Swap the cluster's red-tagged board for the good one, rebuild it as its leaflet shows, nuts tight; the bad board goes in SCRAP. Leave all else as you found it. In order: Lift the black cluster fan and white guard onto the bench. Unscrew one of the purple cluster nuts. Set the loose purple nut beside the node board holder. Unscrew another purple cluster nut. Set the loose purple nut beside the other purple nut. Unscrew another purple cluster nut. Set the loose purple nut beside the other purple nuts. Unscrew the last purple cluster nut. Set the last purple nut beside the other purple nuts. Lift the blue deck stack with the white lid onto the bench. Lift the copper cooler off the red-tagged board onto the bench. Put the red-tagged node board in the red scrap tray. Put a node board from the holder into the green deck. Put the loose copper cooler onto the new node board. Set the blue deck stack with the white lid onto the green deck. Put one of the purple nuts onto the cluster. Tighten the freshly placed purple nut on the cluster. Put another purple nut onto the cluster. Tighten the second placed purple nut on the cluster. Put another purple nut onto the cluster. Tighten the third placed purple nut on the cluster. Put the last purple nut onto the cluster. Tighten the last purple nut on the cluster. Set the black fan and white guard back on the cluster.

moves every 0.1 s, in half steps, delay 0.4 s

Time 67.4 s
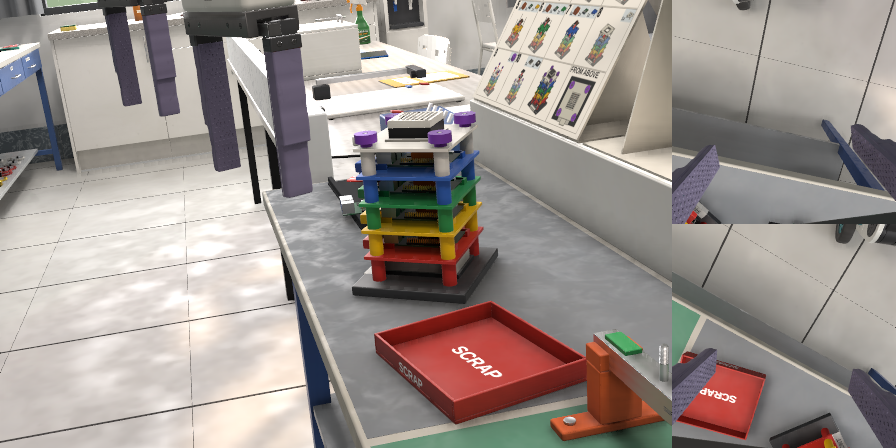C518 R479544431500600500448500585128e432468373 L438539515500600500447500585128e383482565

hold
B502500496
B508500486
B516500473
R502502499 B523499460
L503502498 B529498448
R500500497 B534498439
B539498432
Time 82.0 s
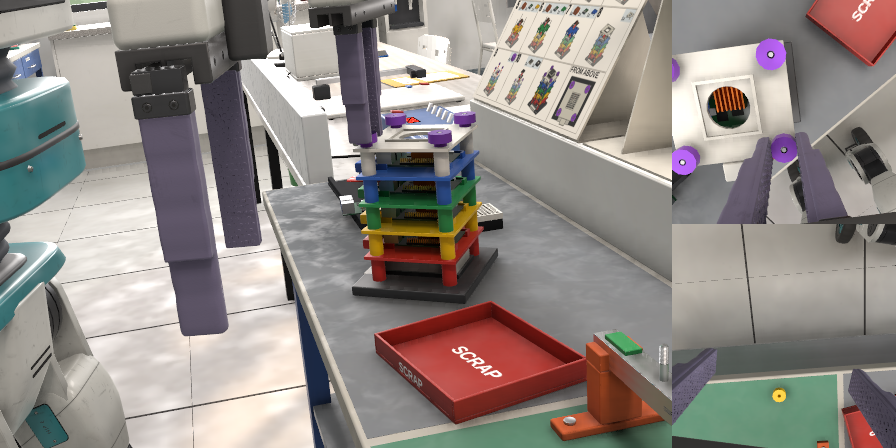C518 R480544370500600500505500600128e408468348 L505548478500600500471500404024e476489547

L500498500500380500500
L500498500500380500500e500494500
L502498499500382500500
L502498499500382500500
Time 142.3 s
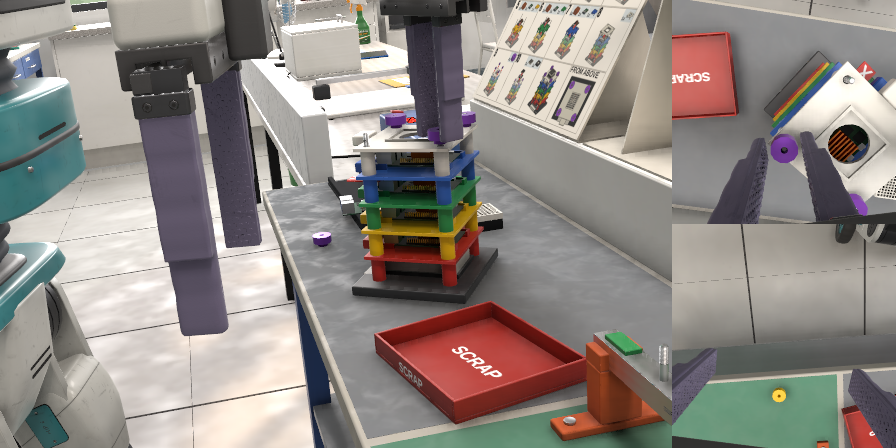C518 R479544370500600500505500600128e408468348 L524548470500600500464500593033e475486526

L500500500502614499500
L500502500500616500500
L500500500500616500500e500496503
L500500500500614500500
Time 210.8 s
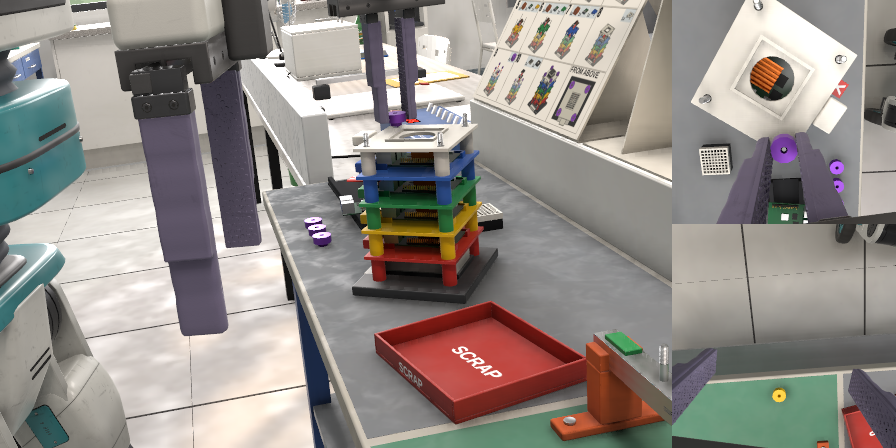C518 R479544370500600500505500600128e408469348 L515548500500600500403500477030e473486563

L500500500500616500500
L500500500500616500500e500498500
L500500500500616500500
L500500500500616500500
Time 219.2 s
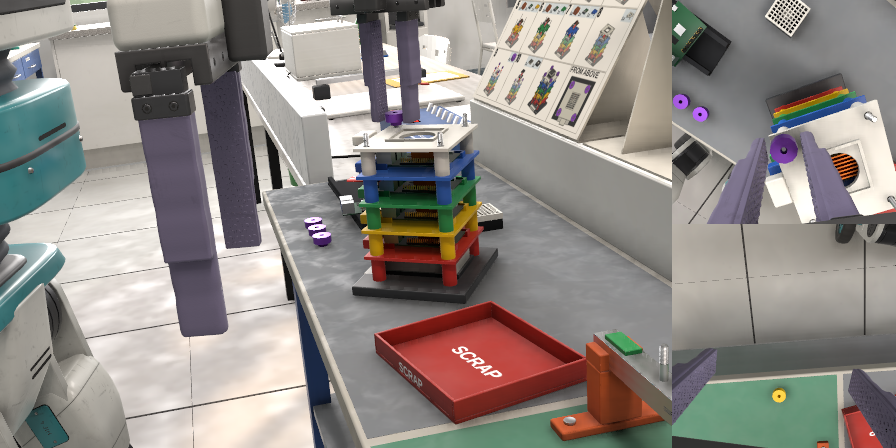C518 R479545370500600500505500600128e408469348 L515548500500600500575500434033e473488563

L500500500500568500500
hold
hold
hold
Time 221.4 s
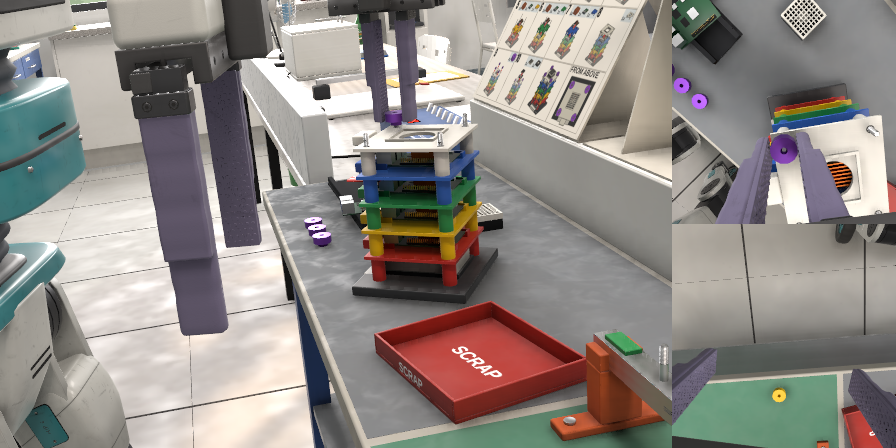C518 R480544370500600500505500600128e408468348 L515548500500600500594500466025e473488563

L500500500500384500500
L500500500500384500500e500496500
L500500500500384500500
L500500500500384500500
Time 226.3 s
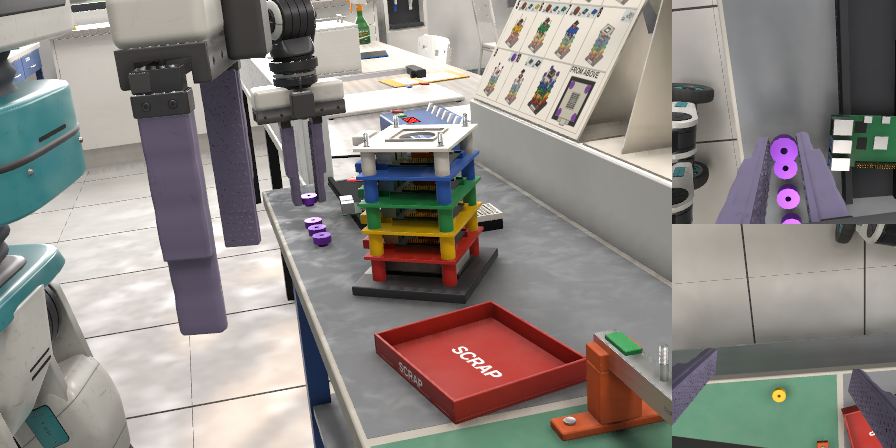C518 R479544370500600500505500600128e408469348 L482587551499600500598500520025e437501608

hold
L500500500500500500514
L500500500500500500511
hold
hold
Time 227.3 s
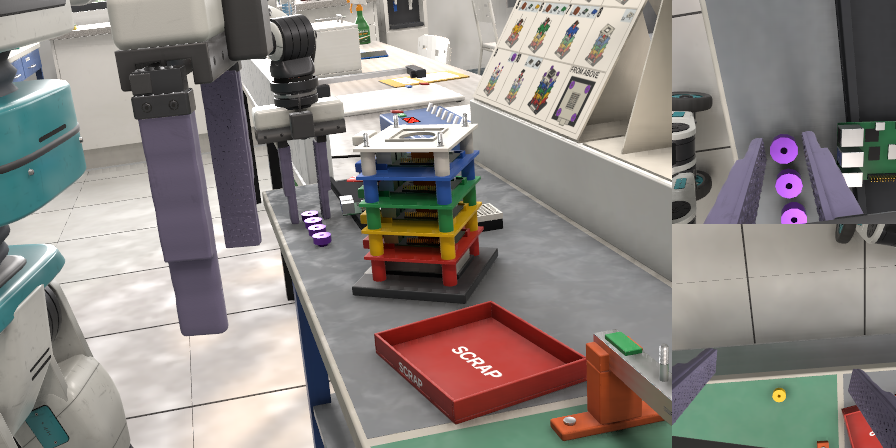C518 R479544370500600500505500600128e408469348 L482592551500600501598500518036e438503607

L517424472500486500500
L528408454500476500500
L535400439500470500500e553470468
L539400431498468501500e564466455
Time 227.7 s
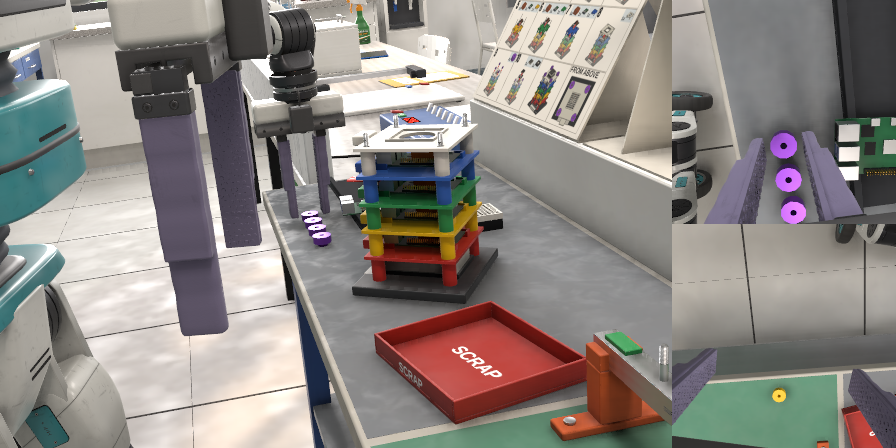C518 R480544370500600500505500600128e408469348 L482588551500600500598500518036e438502608

L540400430498466501500e566464448
L540402430501466502500e563462443
L542402429500466500500
L542408426500464500500
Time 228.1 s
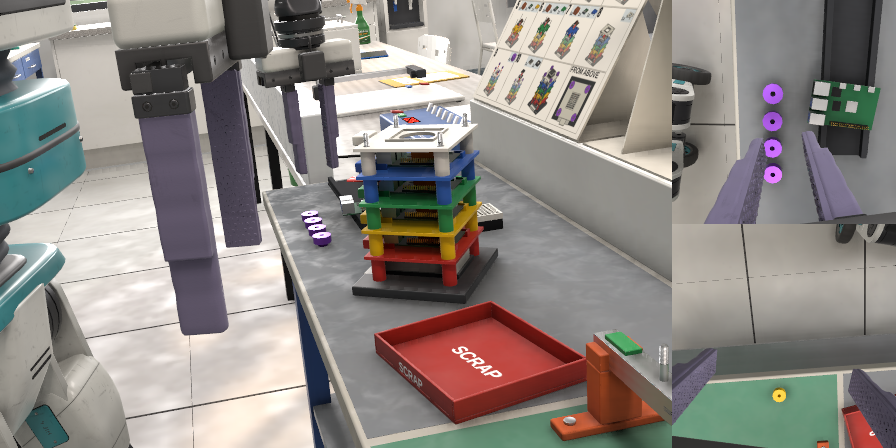C518 R480544370500600500505500600128e408468348 L488568540500600500593500536036e445497604

L549428419500462500500
L555452409500462500500
L557480403500464500500
L557498400499466498500e542486396
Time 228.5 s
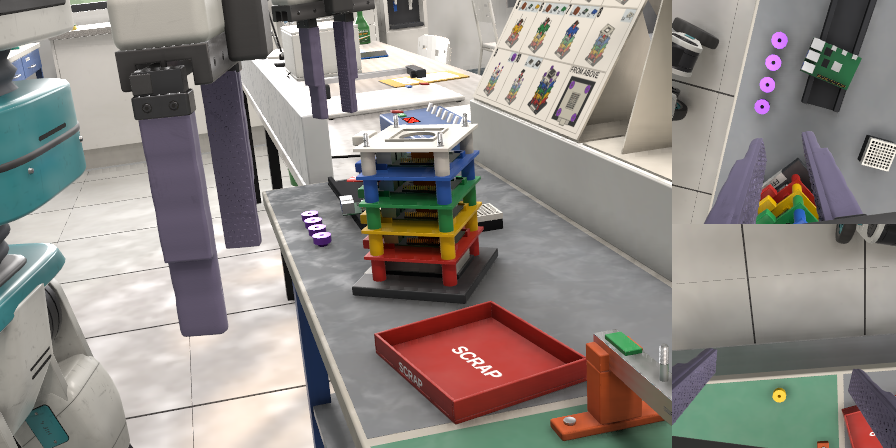C518 R479544370500600500505500600128e408468348 L497546524500600500581500559036e458489591

L557510405500466497500e532490399
L554512412500468497500
L543510430499476498500
L530508453499484498500
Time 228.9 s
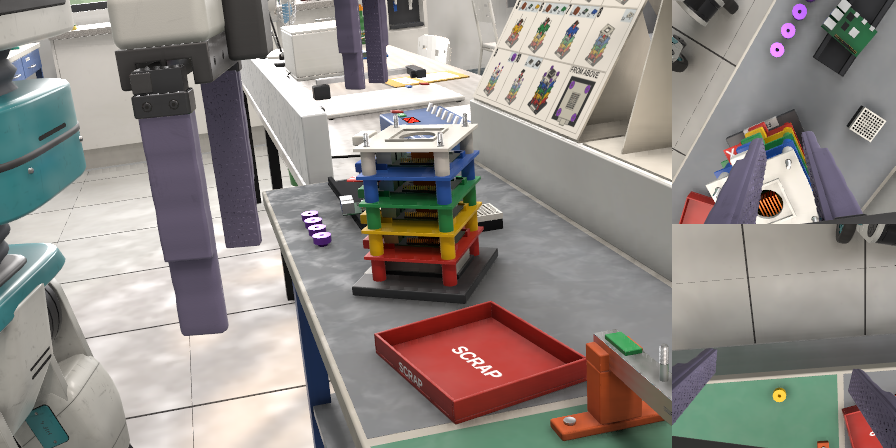C518 R480544370500600500505500600128e408468348 L509538504499600500561501579036e470483570

L516506478
hold
hold
hold
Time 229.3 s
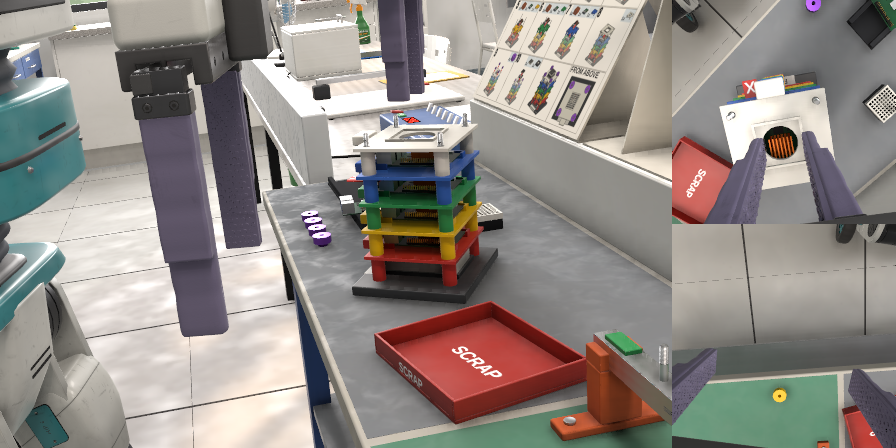C518 R480544369500600500505500600128e408468348 L518539487498600500543500590036e475482548

L500500500499500498540
L500500500499500498540
L500500500500500500540
L500500500500500500540
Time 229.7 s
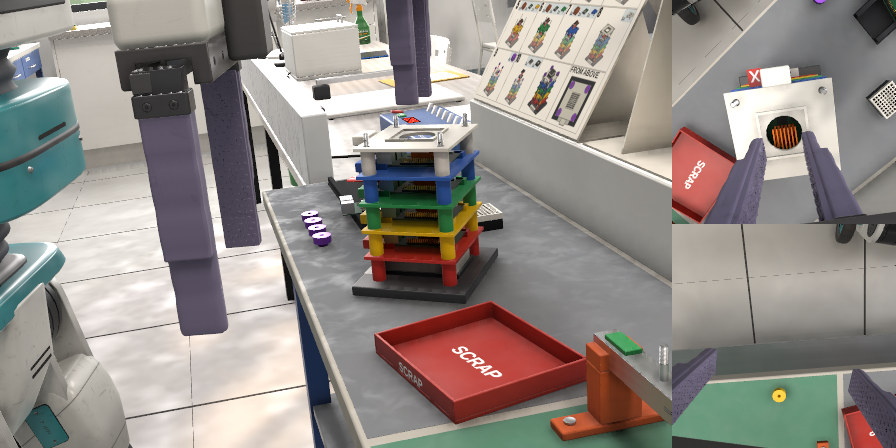C518 R479544370500600500505500600128e408468348 L519540485499600500541500591036e476482545

L500500500500500500540
L500500500500500500540
L500500500500500500540
L500500500500500500540
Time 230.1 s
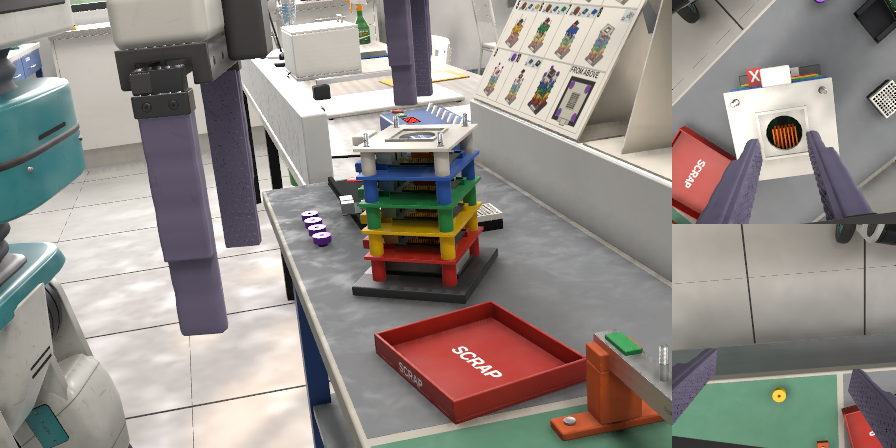C518 R479544370500600500505500600128e408468348 L519540485500600500541500591055e476482545

L500500500500500500535
hold
L501502502
L501512502
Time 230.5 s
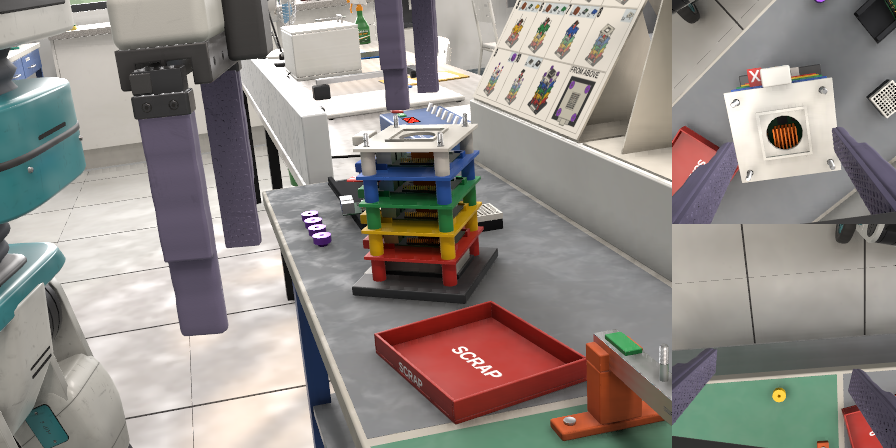C518 R479544370500600500505500600128e408468348 L519540485500600500541500591104e476482545

L500524500
L500536500
L500544500
L500550500
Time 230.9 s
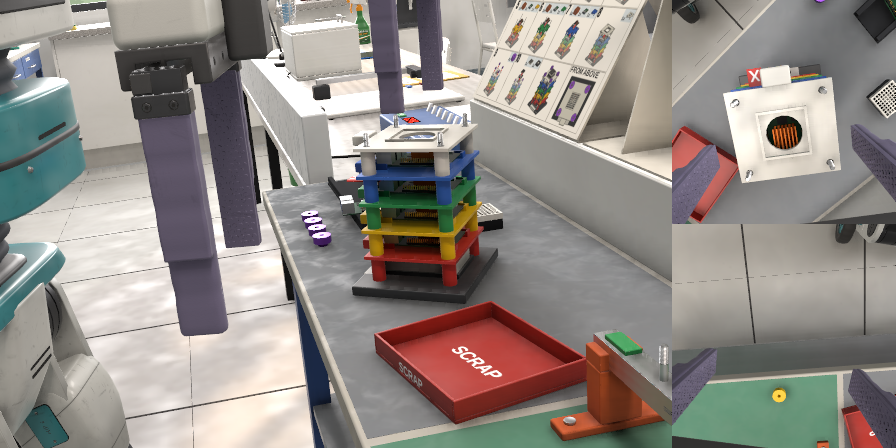C518 R479544370500600500505500600128e408468348 L519540485500600500541500591128e476482545

L500548500
L500548500e499518506
L500544500
L500534500
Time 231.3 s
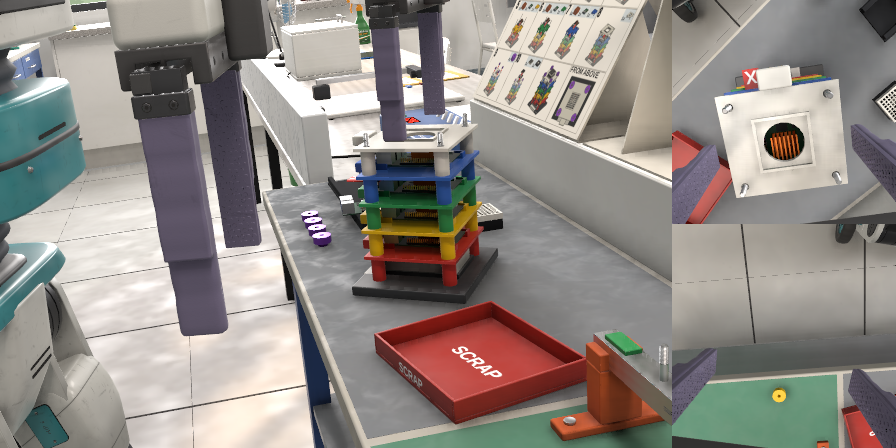C518 R479544370500600500505500600128e408468348 L519548485500600500541500591128e476486546

L500524500
hold
hold
L500500500
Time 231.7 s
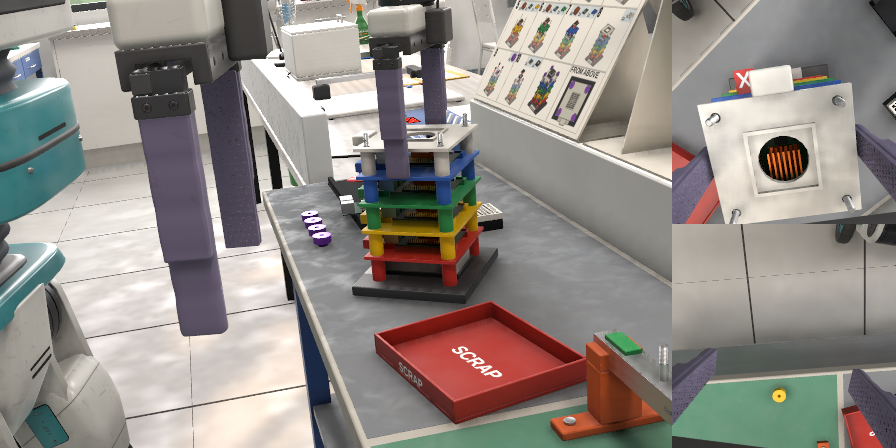C518 R479544370500600500505500600128e408468348 L519558485499600500541500591128e476491546

hold
L500500500500500500460
L500500500500500500460
L500500500500500500460
hold
L500500500500500500490
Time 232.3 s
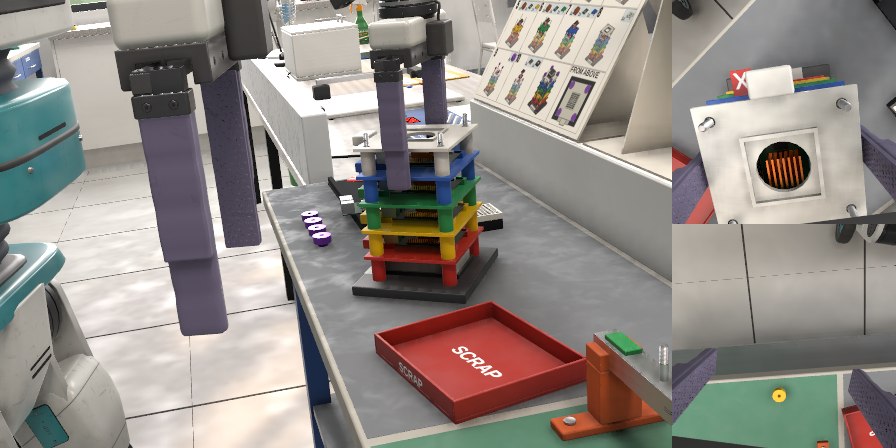C518 R479544370500600500505500600128e408468348 L519561485500600500541500591128e476492547

L500500500500500500490
L500496500500500500490
L500484500
L500466500
L500450500
L500442500
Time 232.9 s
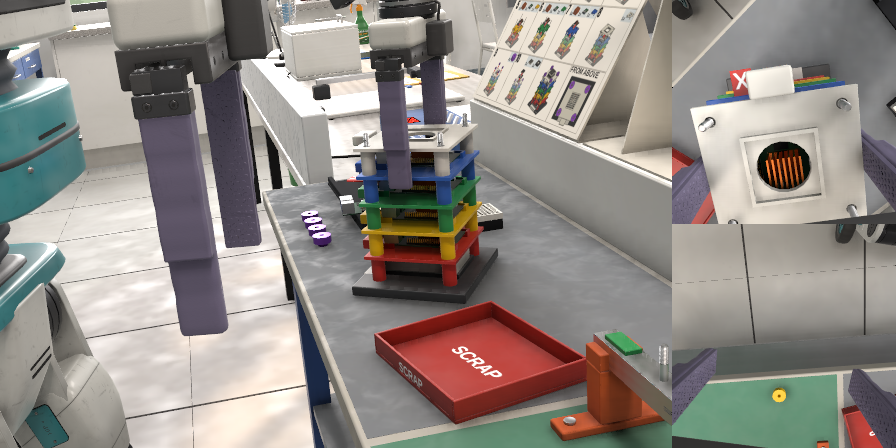C518 R479544370500600500505500600128e408468348 L519561485500600500541500591120e476492547

L500438500
L500440500
L500440500e498466491
L501442504e494462499
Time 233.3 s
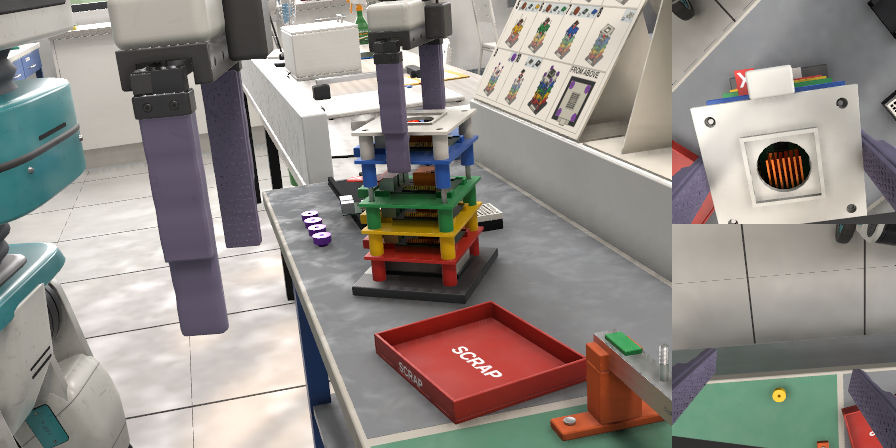C518 R480544370500600500505500600128e408468348 L519555485500600500541500591120e476490547

L507452530502494499500e493474518
L514466559500488500500e495488536
L523480588500484500500e490494557
L526490605500480500500e487498567
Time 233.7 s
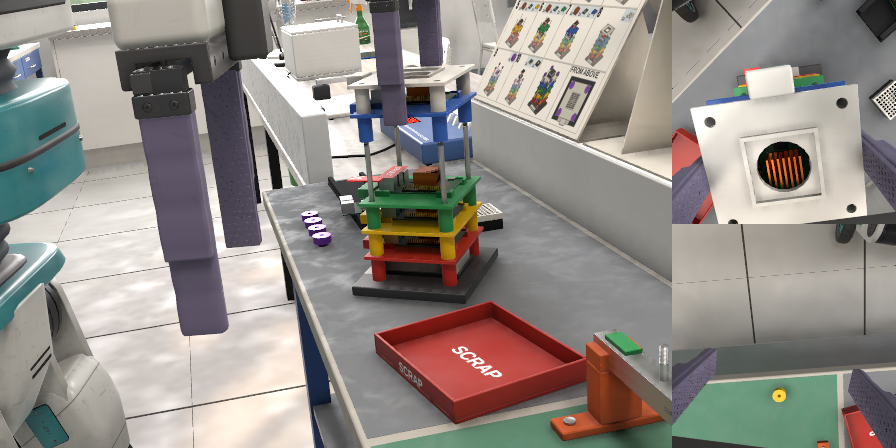C518 R480544370500600500505500600128e408468348 L520542485500600500541500591120e476483546

L528496611500478500500e485500566
L529502613501478502500e481506562
L528516611501478502500e482512556
L526534605500478500500e482516553
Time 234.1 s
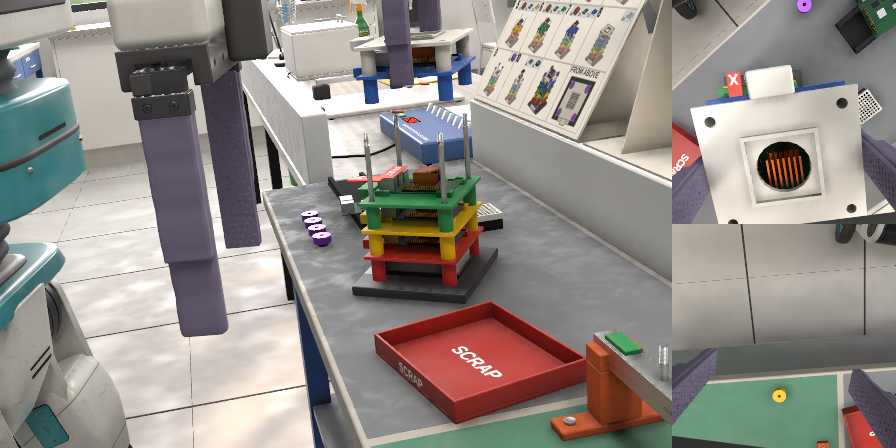C518 R480544370500600500505500600128e408468348 L523534497500600500534500594120e474479553

L523554595502478499500
L523568585502478499500
L523578580500478500500
L520582580500478500500
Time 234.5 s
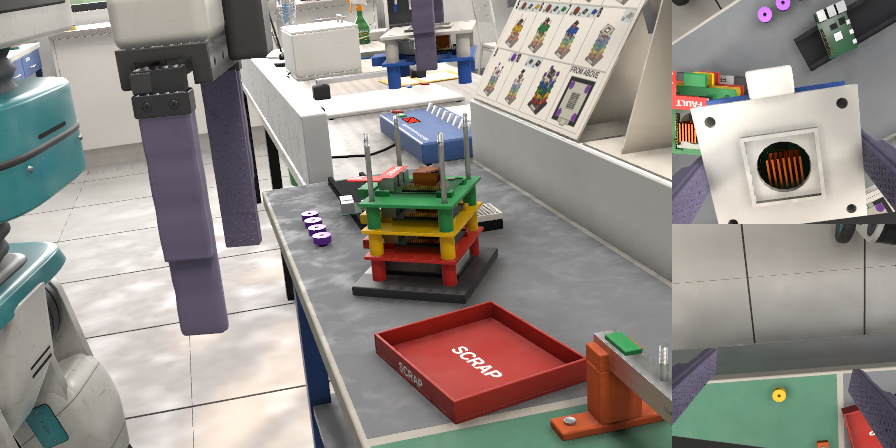C518 R480544370500600500505500600128e408468348 L529535521500600499518501598120e471481567

L519582578502478499500
L519582576502480499500
L516584565500484500500
L513586550500486500500e499536496
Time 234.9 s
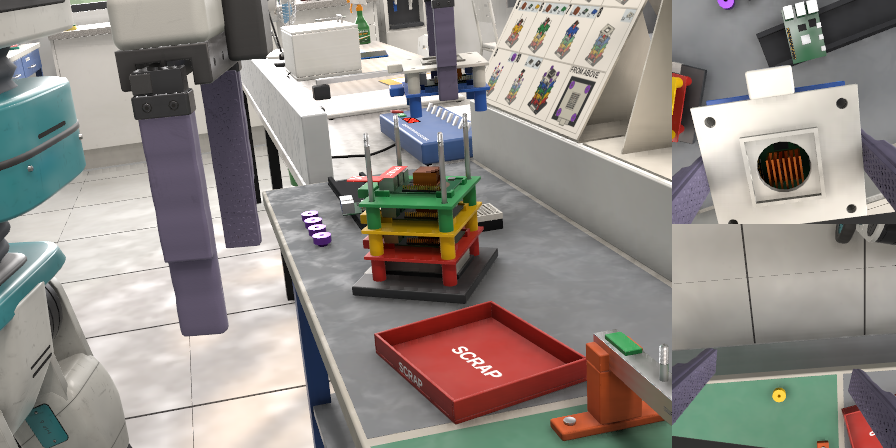C518 R480544370500600500505500600128e408468348 L535550541500600500501500600120e468488575

L508586527e504530489
L503580508502498499500e506534485
L500560500e502532489
L500538500e501520492
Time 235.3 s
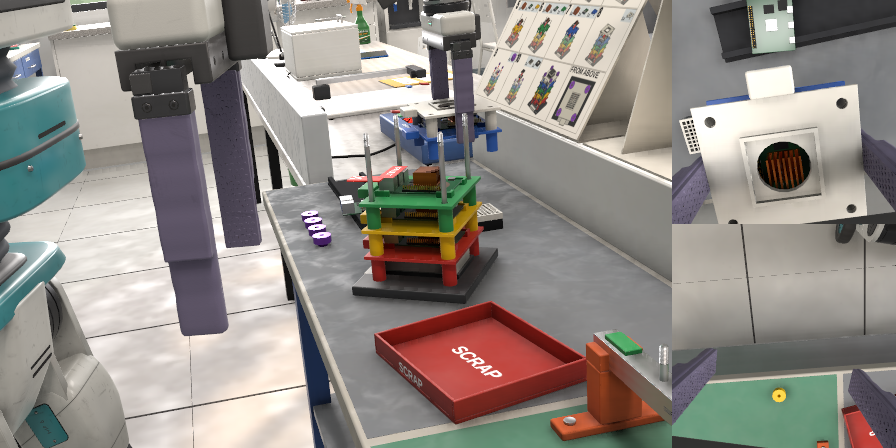C518 R480544370500600500505500600128e408468348 L539568557500600499486500599120e467497578

L500518500e504508495
hold
hold
L500498500
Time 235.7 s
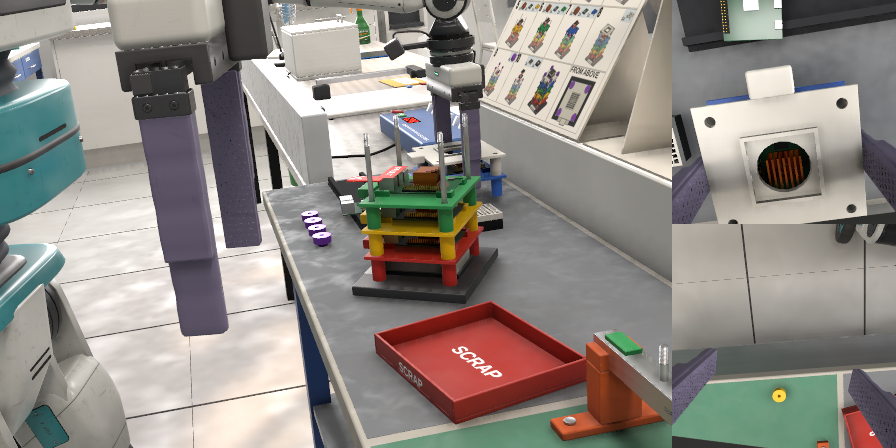C518 R480544370500600500505500600128e408468348 L540586561500600500483500598120e468504575

hold
hold
R499502498502500499500
R499504496503500498500e490502497
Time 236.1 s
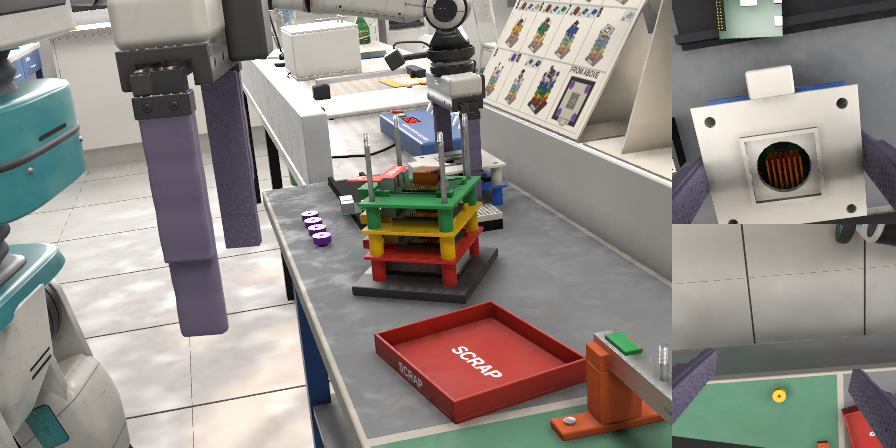C518 R480544370500600500505500600128e408469348 L540588561500600500483500599120e468505575

R498506494504498495500e486504495
R498506494505496494500e482510493
R499508496507496492500e480512493
R500512497508496491500e477514492
R503514500512496489500e474518492
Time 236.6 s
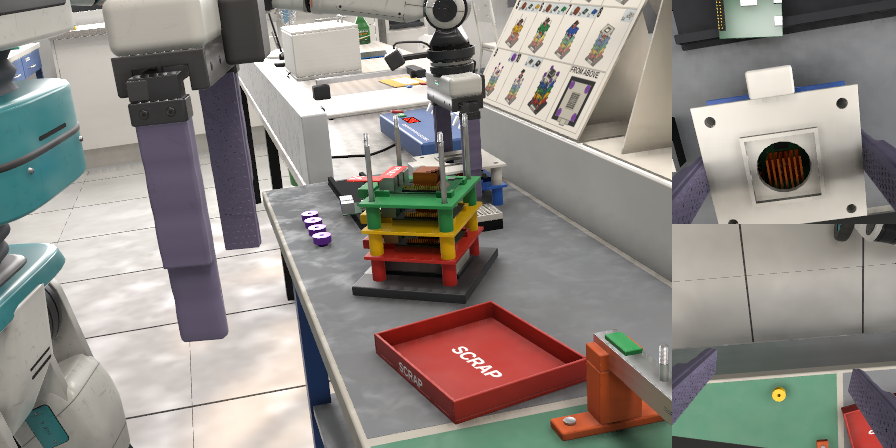C518 R479545369501600501505499600128e407469348 L540588561500600500483500599120e468505575

R502516503513494488500e473528490
R506520508512492486500e473532490
R510522517514488485500e476534491
R513522528515486484500e480534493
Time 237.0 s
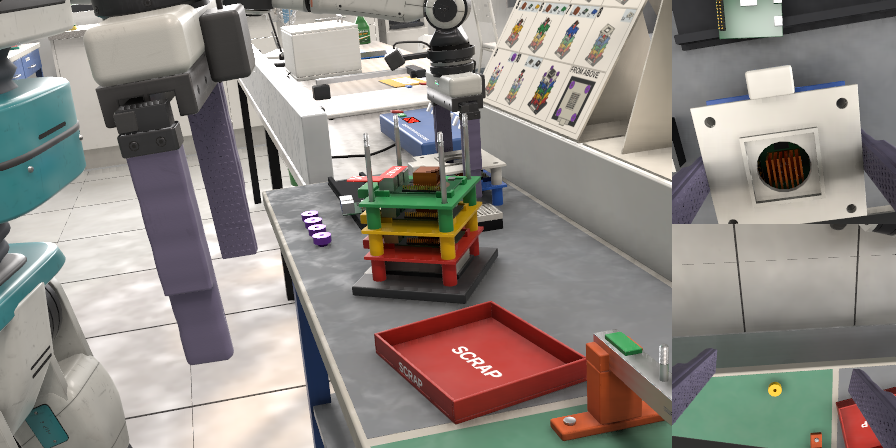C518 R479547368507599507501493600128e402471346 L540588561500600500483500599120e468505574

R518522537517486482500
R522522546517484480500e488546494
R527520557518480477500e494548495
R530514567518478477500e505548496
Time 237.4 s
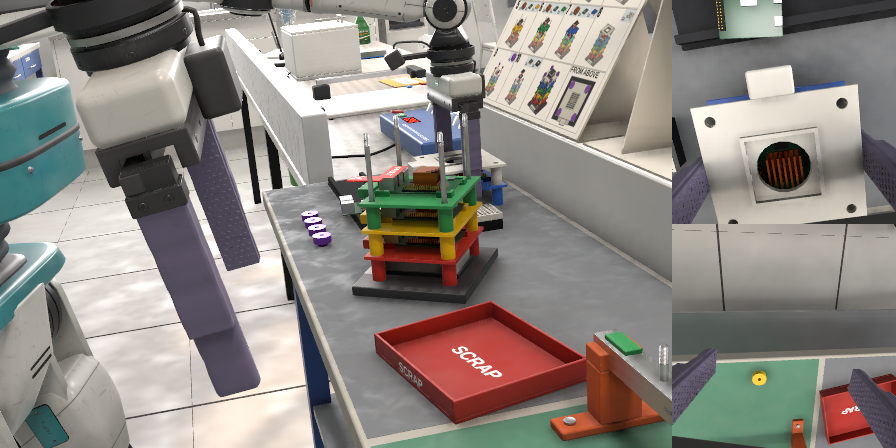C518 R481551371517597519492483598128e396478344 L540588561500600500483500599120e468505574

R533510578516476478500e510550497
R533506585515476476500e517546500
R535498591515474474500e521538502
R535492596514472472500e528534504
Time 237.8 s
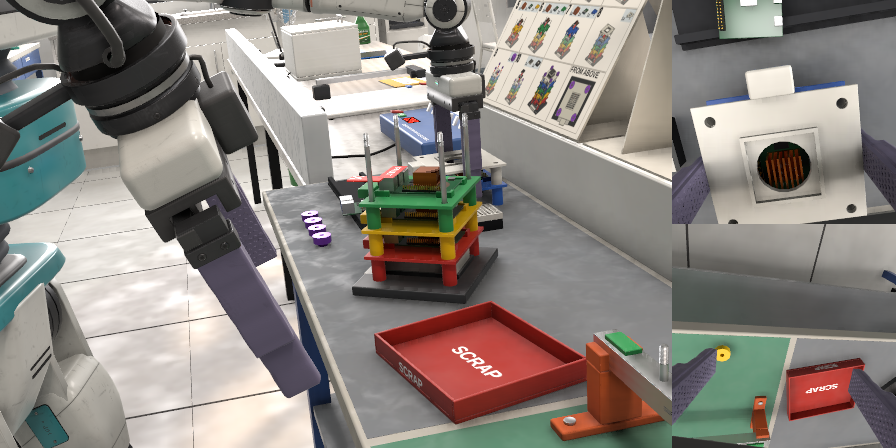C518 R487556382529590534475473593128e394488343 L540588561500600500483500599120e468505575

R530486600512472473500e535528506
R525484601508472474500e538522507
R520480597508472474500e543520510
R515478594506472475500e543512510
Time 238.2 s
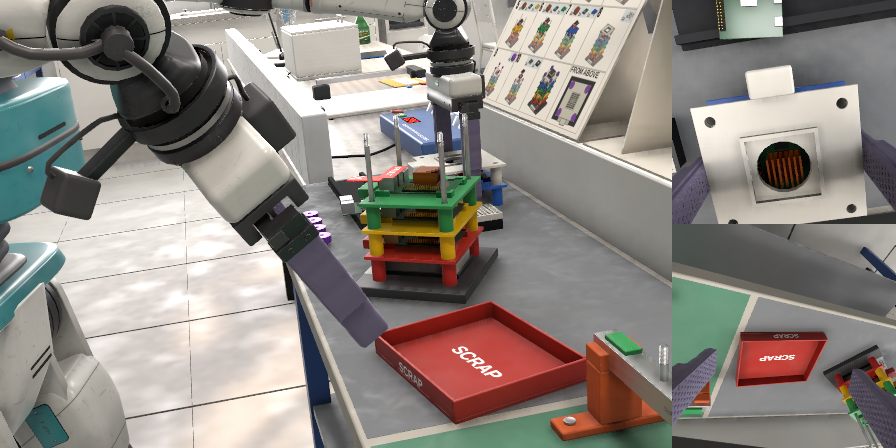C518 R494557401536579550453470583128e398498343 L540588560500600500483500599120e468505574

R510478587505474476500e544506512
R508476581503476478500e541504512
R503480575502476479500e537498510
R499482566501478482500e534494509
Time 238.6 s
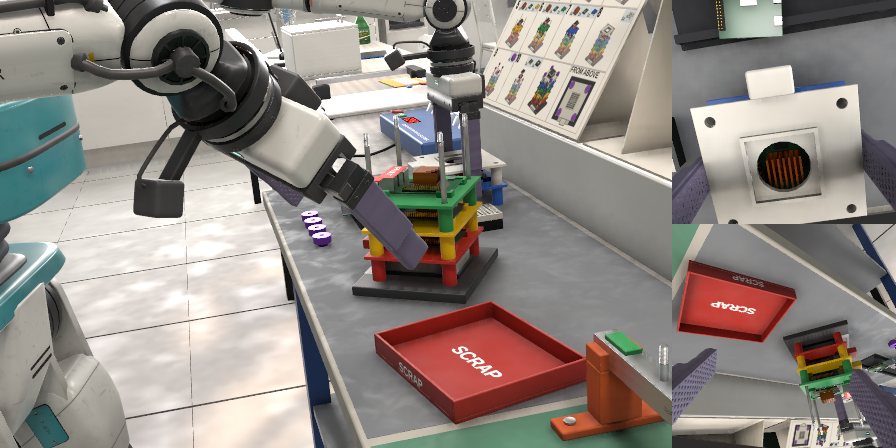C518 R500553423538568563431476568128e407504345 L540588561500600500483500599120e468505574

R498482554501482484500e529492508
R496486545499486486500e527490510
R496488538499488488500e524490509
R497492530498490491500e516496505
